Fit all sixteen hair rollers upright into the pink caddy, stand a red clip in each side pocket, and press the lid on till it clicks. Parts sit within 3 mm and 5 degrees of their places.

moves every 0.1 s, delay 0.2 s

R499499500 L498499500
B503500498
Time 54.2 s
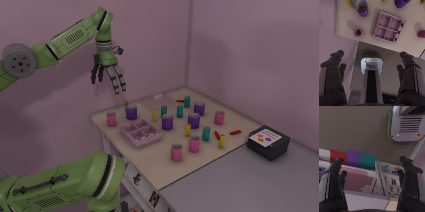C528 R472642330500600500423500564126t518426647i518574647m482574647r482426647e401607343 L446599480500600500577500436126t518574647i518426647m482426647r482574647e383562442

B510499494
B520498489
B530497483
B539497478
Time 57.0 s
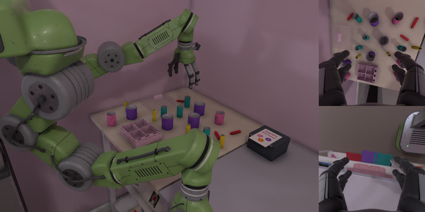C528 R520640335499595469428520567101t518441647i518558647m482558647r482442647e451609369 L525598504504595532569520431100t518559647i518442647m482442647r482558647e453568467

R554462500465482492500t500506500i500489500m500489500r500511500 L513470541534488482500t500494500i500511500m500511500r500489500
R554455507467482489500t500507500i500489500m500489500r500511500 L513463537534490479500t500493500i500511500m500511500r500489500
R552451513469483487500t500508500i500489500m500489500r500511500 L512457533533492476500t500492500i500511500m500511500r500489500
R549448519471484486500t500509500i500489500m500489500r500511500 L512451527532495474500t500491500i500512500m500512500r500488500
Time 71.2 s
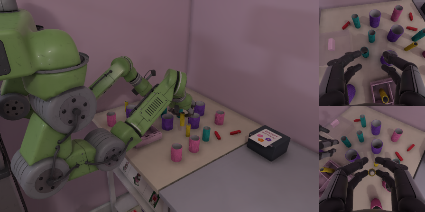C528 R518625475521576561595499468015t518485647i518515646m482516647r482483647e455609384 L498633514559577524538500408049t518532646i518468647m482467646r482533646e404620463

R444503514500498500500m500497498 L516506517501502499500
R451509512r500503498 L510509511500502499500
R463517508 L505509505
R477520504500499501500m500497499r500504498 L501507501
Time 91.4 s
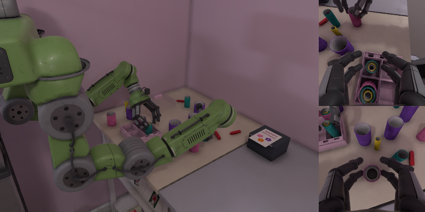C528 R534644458478576561594500534039t518472646i518527647m482529647r482471647e480617388 L489640479545577454429500430046t518531646i518469646m482469646r482531647e403619463

R492473503m500497500 L524481518499474499500
R489471505 L523492520499471498500
R483474508 L518498522499469497500
R478477510m500496499r500503500 L512499522500468497500
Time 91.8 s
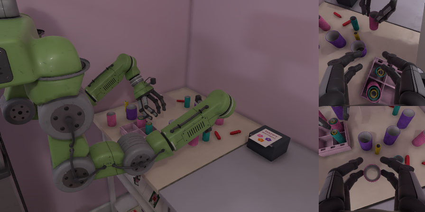C528 R531635459478576561594500534039t518472646i518527647m482529647r482472647e480612388 L498633485558576470454500411046t518531646i518469646m482469646r482531647e404618464

R475482512 L507499523500468497500
R473486513 L502499524501469497500
R472491514r500504499 L497500525501469498500
R471494514 L492500525501469498500
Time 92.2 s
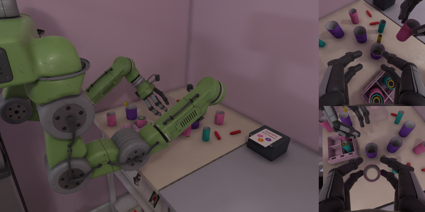C528 R520627464478577561594499534039t518472646i518527647m482528647r482471647e475610389 L502633497568573501502500400046t518531646i518469646m482469646r482531647e401621461

R470497514 L487500526501468498500
R470498514m500496499r500504499 L482500527501468498500
R470499514 L476500528502468498500
R470499514r500505499 L471500529502469498500
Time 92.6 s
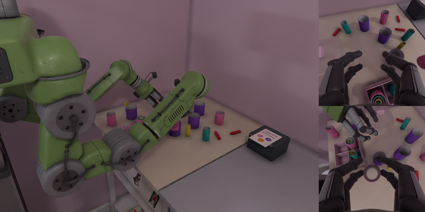C528 R510626470478577561594500534039t518472646i518527647m482528647r482472647e468611390 L498633508564572527539500408046t518531646i518469646m482469646r482531647e397623457

R470499515 L466500529502469498500
R470499515r500505498 L461500530502468499500
R470499514 L456500531502469500500
R471500513 L453500531502470500500
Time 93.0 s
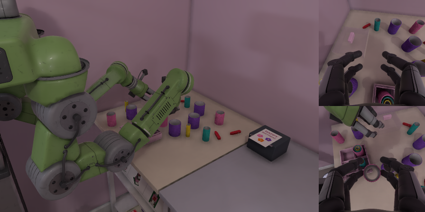C528 R498625476478577560594500534039t518472646i518527647m482528647r482472647e463613390 L484633521548570553574499433046t518531646i518469646m482469646r482531647e393624455

R475500511 L451500529502471500500
R480499509m500495499r500505499 L452502527502473500500
R486500506 L458506523502478500500
R491502504 L466511517502483501500
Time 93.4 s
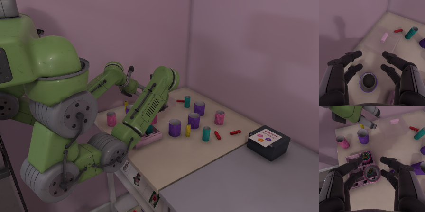C528 R487625482478576561594500534039t518472646i518527647m482528647r482472646e459614390 L462633535522568570596499471046t518531646i518469646m482469646r482531647e390624453

L479511509501490501500
R498501500m500495498 L491508503
Re503505503 L498504500e502509501
Rm500494498
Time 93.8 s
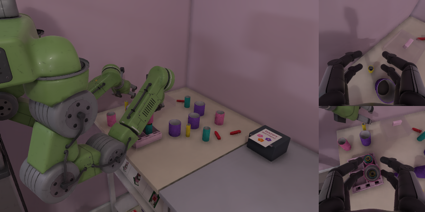C528 R485626482478576561594500534039t518472646i518527647m482528647r482472646e458615390 L455637538513567573598500482046t518531646i518469646m482469646r482531647e388625452

hold
Rm500494499
R500501499r500506500 Lt500498500i500502500m500502500r500497500
R500509499 L499500499t500496500i500504500m500505500r500495500
R500518499 L499502499t500496500i500504500m500504500r500496500
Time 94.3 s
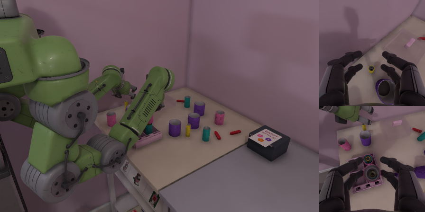C528 R485626483478576561594500535039t518472646i518527647m482528646r482472646e458616390 L455637538513567573598500482046t518531646i518469646m482469646r482531647e389627453

R499527499m500495500 L499507500t500497500i500505499m500505499r500495499
R500531499 L499511500i500501500m500501500r500499500
R499531499500500500500m500494500r500506498 L499516499t500497499i500504499m500504499r500495499
R500527499r500506498 L500518499t500500501i500499501m500499501r500501501
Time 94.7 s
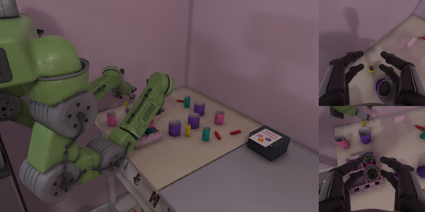C528 R485635482478577560594500535039t518472646i518527647m482528646r482472647e457620388 L455639539513567573598501482037t518527646i518474646m482474646r482526646e388627452

R499518499 L500514499t500500501
R499510499 L500506499
L499502499r500501500
R500501499m500494498
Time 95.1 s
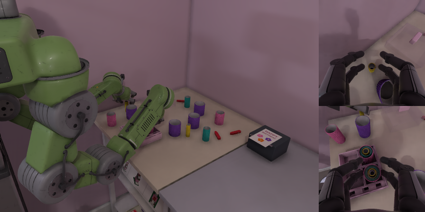C528 R485645483478577560594500535039t518472646i518527647m482528647r482472647e456623387 L455646539513567573598501482037t518526647i518474647m482474647r482526647e387629452

hold
hold
Rr500507499
hold
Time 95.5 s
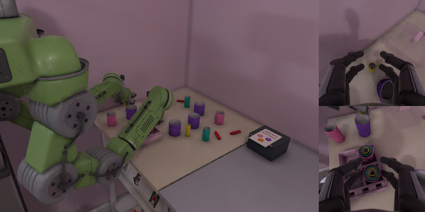C528 R485645483478576560594500535039t518472646i518527647m482528647r482472647e456623387 L455646539513567573598500482037t518526647i518473647m482474647r482526647e387629451

Rm500494499 L500499499
hold
Rr500507498 L500499499
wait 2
Rt500494500i500506500m500501499r500500499 L500499499t500494500i500506500m500506500r500494500
Rt500491500i500510500m500506499r500495499 Li500511500m500511500
Rm500507499r500494499 Lt500494500i500506500m500506500r500494500
